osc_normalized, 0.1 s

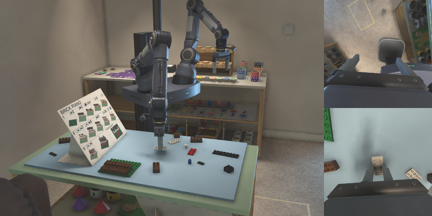R 434 -386 50, 0 0 -100, -71 71 0, 25. L 272 264 317, 0 0 -100, 0 -100 0, 110. Base. Camera 1549 -1301 719, -73 61 -31, 65 76 -3

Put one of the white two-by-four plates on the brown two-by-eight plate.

[0.022, -0.141, 0.075, -0.001, -0.002, -0.040, 0.75, 0.000, 0.000, 0.000, 0.000, 0.000, 0.000, -1.00, 0.000, 0.000, 0.000]
